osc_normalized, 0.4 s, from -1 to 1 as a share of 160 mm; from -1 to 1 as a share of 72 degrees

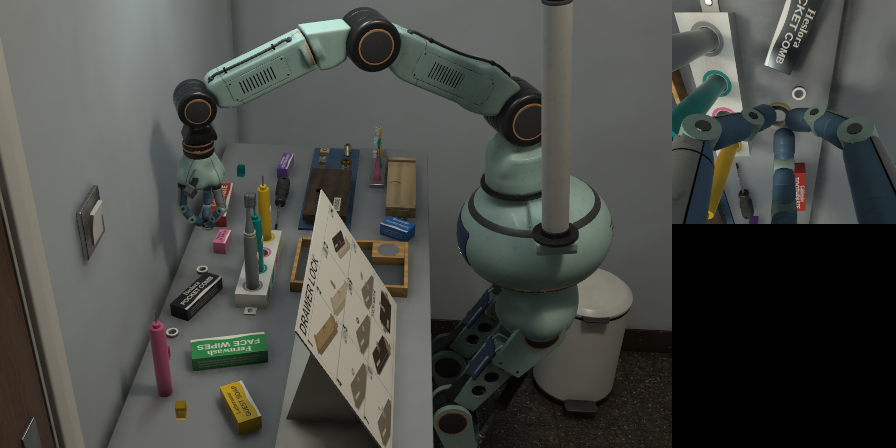R 602 226 160, 0 0 -100, 87 -50 0, 9, tips 0 -16 146, 9 5 144, -10 6 144. Base. Camera 226 1716 1099, 6 -84 -53, -100 -8 0

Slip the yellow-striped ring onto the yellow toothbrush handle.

[-0.317, -0.523, 0.306, 0.003, 0.004, 0.000, 1.00, 0.000, 0.000, 0.000, 0.000, 0.000, 0.000, 0.000, 0.000, 0.000, 0.000, 0.000, 0.000]
